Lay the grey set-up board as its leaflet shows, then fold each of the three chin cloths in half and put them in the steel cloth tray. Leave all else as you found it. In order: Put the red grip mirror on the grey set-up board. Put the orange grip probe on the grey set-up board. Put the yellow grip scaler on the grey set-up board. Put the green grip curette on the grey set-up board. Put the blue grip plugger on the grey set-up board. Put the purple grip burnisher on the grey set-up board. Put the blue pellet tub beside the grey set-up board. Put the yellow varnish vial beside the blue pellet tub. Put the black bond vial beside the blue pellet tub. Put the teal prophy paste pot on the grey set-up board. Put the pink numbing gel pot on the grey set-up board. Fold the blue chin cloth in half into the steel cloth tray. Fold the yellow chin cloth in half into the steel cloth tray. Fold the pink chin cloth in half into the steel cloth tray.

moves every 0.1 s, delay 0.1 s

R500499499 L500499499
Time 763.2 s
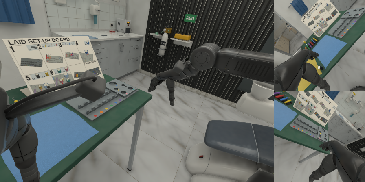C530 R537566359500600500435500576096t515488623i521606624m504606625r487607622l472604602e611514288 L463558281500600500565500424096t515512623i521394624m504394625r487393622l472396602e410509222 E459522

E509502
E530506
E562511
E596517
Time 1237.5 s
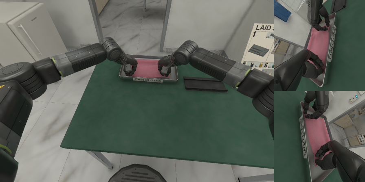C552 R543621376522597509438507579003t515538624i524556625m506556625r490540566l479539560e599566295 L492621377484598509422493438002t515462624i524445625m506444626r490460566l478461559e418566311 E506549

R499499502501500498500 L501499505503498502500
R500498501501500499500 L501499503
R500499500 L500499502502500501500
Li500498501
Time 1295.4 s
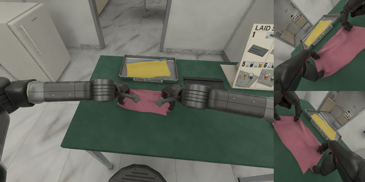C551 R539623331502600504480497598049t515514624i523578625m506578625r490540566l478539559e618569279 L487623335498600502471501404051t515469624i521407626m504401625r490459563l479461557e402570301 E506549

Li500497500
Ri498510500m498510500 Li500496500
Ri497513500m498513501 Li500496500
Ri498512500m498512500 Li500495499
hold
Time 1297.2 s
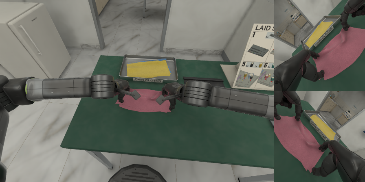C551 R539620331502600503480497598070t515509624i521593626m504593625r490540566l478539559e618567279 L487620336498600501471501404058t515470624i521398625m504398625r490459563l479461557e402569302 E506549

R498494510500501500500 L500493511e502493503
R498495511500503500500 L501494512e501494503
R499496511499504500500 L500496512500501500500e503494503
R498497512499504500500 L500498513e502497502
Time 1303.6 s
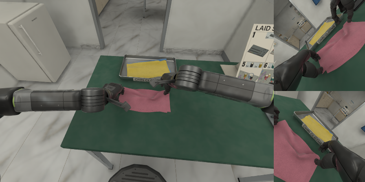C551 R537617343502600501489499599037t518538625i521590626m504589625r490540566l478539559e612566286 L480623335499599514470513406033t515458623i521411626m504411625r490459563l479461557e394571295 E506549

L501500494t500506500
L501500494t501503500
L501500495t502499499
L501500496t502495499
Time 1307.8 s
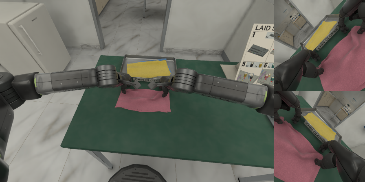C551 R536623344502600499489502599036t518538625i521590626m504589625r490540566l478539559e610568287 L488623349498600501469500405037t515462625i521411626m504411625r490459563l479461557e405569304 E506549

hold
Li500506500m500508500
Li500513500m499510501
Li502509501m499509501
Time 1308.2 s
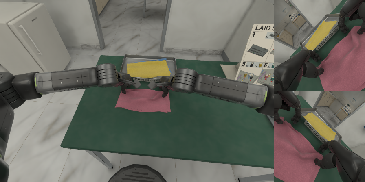C551 R536623344502600499489502599036t518538625i521590626m504589625r490540566l478539559e610568287 L488623349498600500469499405033t515462625i521415626m504415625r490459563l479461557e405569304 E506549

Li501515499m500514497
Li500515498m500514497
Li500514497m500514495
Li499514496m500513495
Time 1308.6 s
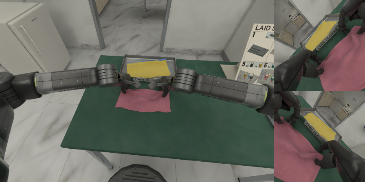C551 R536623344502600499489502599036t518538625i521590626m504589625r490540566l478539559e610568287 L488623349498600500469499405015t515463625i522434625m504432623r490459563l479461557e405569304 E506549

Li499513495m501513494
Li499513494m501511494
Li499513494m501510495
Li499512494m500509496
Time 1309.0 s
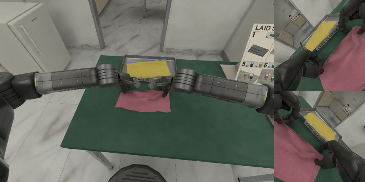C551 R536623344502600498489502599037t518538625i521590626m504589625r490540566l478539559e610568287 L488623349498600500469499405001t515463625i522447619m505448616r490459563l479461557e405569304 E506549

Li498511494m500509496
Li498511494m501508496
hold
Rm500499500 Lt501497499
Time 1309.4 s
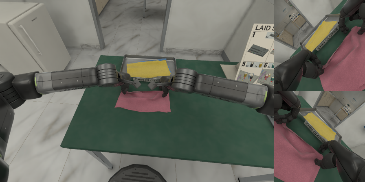C551 R536623344502600498489502599037t518538625i521590626m504589625r490540566l478539559e610568287 L488623349498600500469499405000t515466626i520455616m505459611r490459563l479461557e405569304 E506549

Ri500485500m500489500 L499502498m500501499
R501501499i502491502m499493503 L499502498499500501500
Ri502485499m499486497
Ri501485498m499486497
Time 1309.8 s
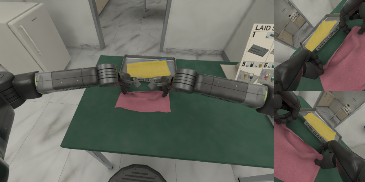C551 R536623344502600499489501599028t518538625i522579627m504582627r490540566l478539559e610568287 L488623349498600499469499405000t515467625i521456616m505460610r490459563l479461557e405568304 E506549

Ri500485498m500488497
Ri499486497
R500501499i499486496m500498500
Ri498487495
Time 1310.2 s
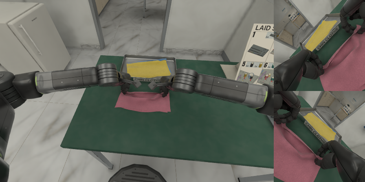C551 R536623344502600499489502599011t518538625i522561624m503568623r490540566l478539559e610568286 L488623349498600499469499405000t515467625i521457616m505460610r490459563l479461557e405568304 E506549

Ri498487494
Ri499487494
Ri499488493
R500501498500500500500i499488493
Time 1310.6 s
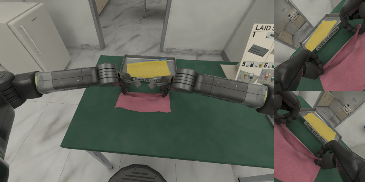C551 R536623344502600499489502599008t518536625i521549619m503567623r490540566l478539559e610568286 L488623349498600499469498405000t515467625i521457616m505460610r490459563l479461557e405568304 E506549

hold
R501502498i501491494
hold
hold
hold
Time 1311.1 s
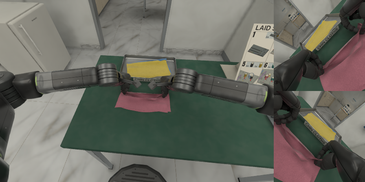C551 R536623344502600499489501599008t517533626i519546616m503567623r490540566l478539559e610568286 L488623349498600499469499405000t515467625i521457616m505460610r490459563l479461557e405568304 E506549

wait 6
Li500491505m499489508
Li500487506
Li500487506m500488508
Li500486505m500487507
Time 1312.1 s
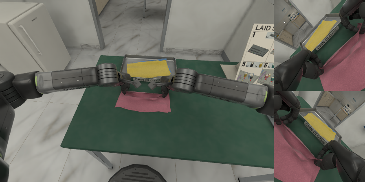C551 R536623344502600499489501599008t517533626i519545616m503567623r490540566l478539559e610568287 L488623349498600499469498405002t515465625i521447621m504450617r490459563l479461557e405568304 E506549

Li500486504m500487507
Li500488503m500487506
Li500490501m500489503
Lm500489502
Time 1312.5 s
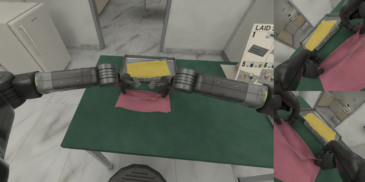C551 R536623344502600499489501599008t517533626i519545616m503567623r490540566l478539559e610568287 L488623349498600499469498405014t516464625i521431625m505438623r490459563l479461557e405568304 E506549

L500501499i500493500m499489502
Li500493500
Li500494500
Li500497500
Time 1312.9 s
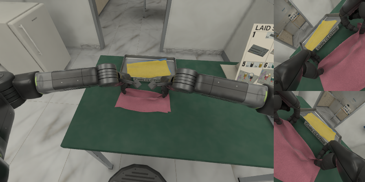C551 R536623344502600499489501599008t517533626i519545616m503567623r490540566l478539559e610568287 L488623349498600499469498405024t515464625i521423625m504426625r490459563l479461557e405568304 E506549

Li500502500
Lt500497500i503502500m503502500r500501503l500500503
Lt500495500i503504500m503505500
Li502504500
Lt500493499i500505500m500505500
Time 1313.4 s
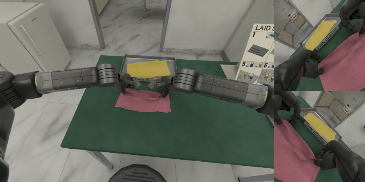C551 R536623344502600499489501599008t517533626i519545616m503567623r490540566l478539559e610568287 L488623349498600499469498405022t515463625i524424625m506428625r490460565l479461559e405568304 E506549

Lt500491499i500505500m500505500
Li500505500m500505500
Li500505500m500505500
Li500505500m500505500
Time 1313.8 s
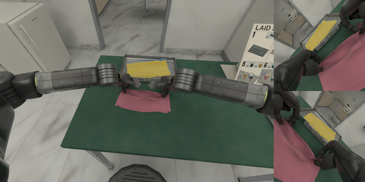C551 R536623344502600499489501599008t517533626i519545616m503567623r490540566l478539559e610568287 L488623349498600499469498405010t515457625i524430625m506435625r490460566l479461560e405568304 E506549

Lt500497499i500505500m500506500
Li500505500m500506499
Li500506500m500501499
Li500506500
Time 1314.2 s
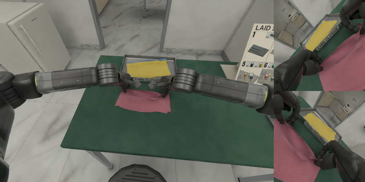C551 R536623344502600499489501599008t518533626i519545616m503567623r490540566l478539559e610568286 L488623349498600499469499405004t515456625i524436626m507438626r490460566l479461560e405568304 E506549

Li500507499
Lt500500499i499508499
Li499508499
Lt500500499i499508499
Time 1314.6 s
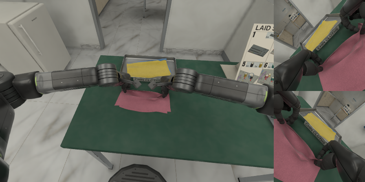C551 R536623344502600499489502599008t518533626i519545616m503567623r490540566l478539559e610568286 L488623349498600500469499405003t515457625i524440626m507437625r490460566l479461560e405568304 E506549

Lt500501500i499509499
Li499509499
Li499510498
Lt501492497i498508497m499504499l500500499
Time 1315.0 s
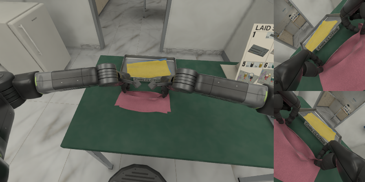C551 R536623344502600499489501599008t518533626i519545616m503567623r490540566l478539559e610568286 L488623349498600500470499405003t515460625i525445627m507438625r490460566l479461560e405568304 E506549

Lt503477490i496513494m499510496r500500498l500500498
Lt504466483i495517492m499515493r500500497l501500497
Lt505463480i495518491m499514493r500500497
Lr500500497l501499497
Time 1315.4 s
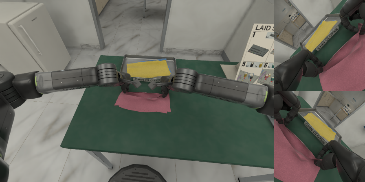C551 R536623344502600499489501599008t518533626i519545616m503567623r490540566l478539559e610568286 L488623349498600499469499405000t514460625i522448626m506442624r490460564l479461558e405568304 E506549

Lt506463481i496519491r500500497
L499501498500500500500r500500497l500500498
Lr500500497l500500498
Ll500500498
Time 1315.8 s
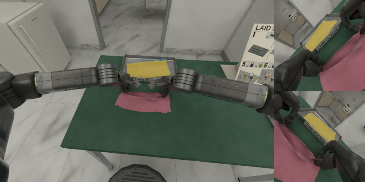C551 R536623344502600499489501599008t518533626i519545616m503567623r490540566l478539559e610568286 L488623349498600500469499405000t515458625i526447626m505442624r490460560l479460555e405568304 E506549

Lr500499498l500499498
Lr500499498l500499498
hold
Lr499499499l500499499
hold
Lr500498499
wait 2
R501501498
R501499498 L500499498r499499500
R501497498 L500496498
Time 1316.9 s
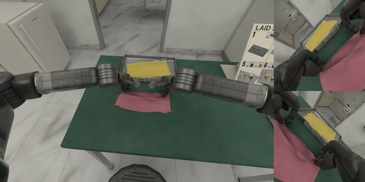C551 R536623344502600499489502599008t518533626i519545616m503567623r490540566l478539559e610568286 L488623349498600500469499405000t515458625i526447626m505442624r490457556l478458551e405568304 E506549

R500494498 L500493498
R500491498 L500491498
R500490498 L500491498
R500490498 L500491498
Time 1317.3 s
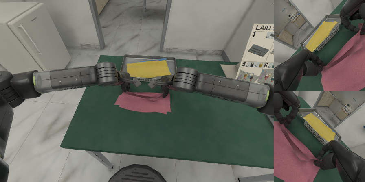C551 R536621343502600499489502599009t518532626i519544616m503567623r490540566l478539559e611567286 L488621348498600499469499405000t515456624i526447627m504445623r490457556l478458551e405567304 E506549

R500491499 L499491498
R500491499 L499491498
R500491498 L500491498
R500492498 L500492498
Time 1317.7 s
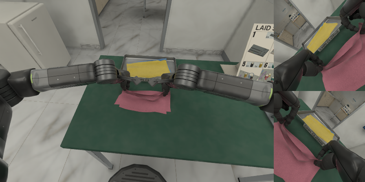C551 R536617343502600499489502599009t518532626i519544616m503567623r490540566l478539559e611566286 L488618348498600499469499405000t516456624i526446627m504445623r490457556l478458551e404566304 E506549

R500493498 L500493499
R500495498 L500495499
R500496499 L500497499
hold
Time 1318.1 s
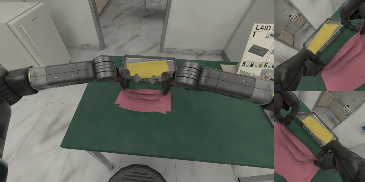C551 R536615342502600499489502599009t518532626i519544616m503567623r490540566l478539559e611565287 L488615348498600499469499405000t516456624i526446627m504445623r490457556l478458551e404565304 E506549

hold
hold
Rt501511497
hold
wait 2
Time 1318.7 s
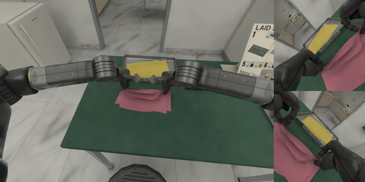C551 R536614342502600499489502599008t518533626i519545616m503567623r490540566l478539559e611564287 L488615348498600499469499405000t516456624i526446627m504445623r490457556l478458551e404565304 E506549

hold
hold
Rt501510498
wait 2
R500497498 L500497498
R501495498 L500494498
R501491497501500501500 L499490497
R501488497 L499487496501501499500
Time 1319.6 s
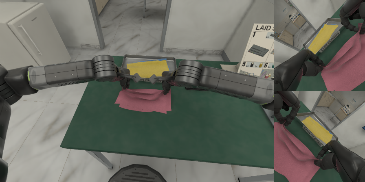C551 R536613342502600499489502599008t518533626i519545616m503567623r490540566l478539559e611564287 L488614347498600499469499405000t516455624i526446627m504445623r490457556l478458551e404565304 E506549

R501485497501499500500 L499485495e496491499
R501485497501499500500 L499485495501501499500
R501485496501499501500 L499485496
R501485497 L499485497501500500500
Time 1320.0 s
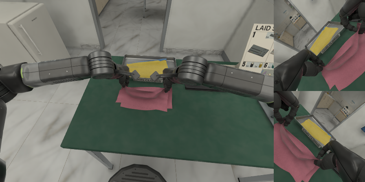C551 R536608341501600500488500599008t518533626i519545616m503567623r490540566l478539559e612562286 L488608346499600501468500405000t516455624i526446627m504445623r490457556l478458551e403562304 E506549

R502485498501499500500e502490500 L499485497501500500500
R501485498 L499485497
R501485498 L499484498
R501484499 L500484498
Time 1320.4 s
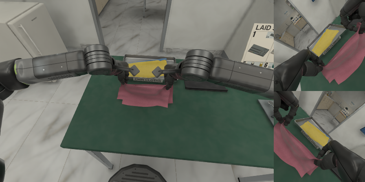C551 R537602340501600501487499599008t518533626i519545616m503567623r490540566l478539559e614558286 L488602345500600502468501405000t516455624i526446627m504445623r490457556l478458551e402559304 E506549

R501485500 L500485498
R501485500 L500485499
R501486500 L500486499
R501489500 L500488499
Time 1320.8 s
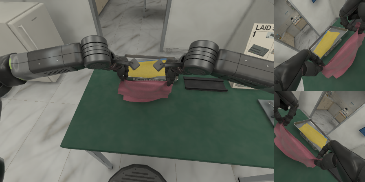C551 R537596341501600501487499599008t518533626i519545616m503567623r490540566l478539559e613556286 L488596345500600501468501405000t516455624i526446627m504445623r490457556l478458551e402556305 E506549

R501492500 L500491499
R501495500 L500495500
R501497499
L499499499
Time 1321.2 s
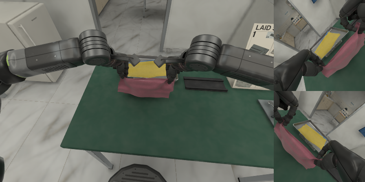C551 R537593341501600501487499599008t518533626i519545616m503567623r490540566l478539559e613554286 L488593345500600501468501405000t516455624i526446627m504445623r490457556l478458551e403555305 E506549

hold
hold
hold
hold
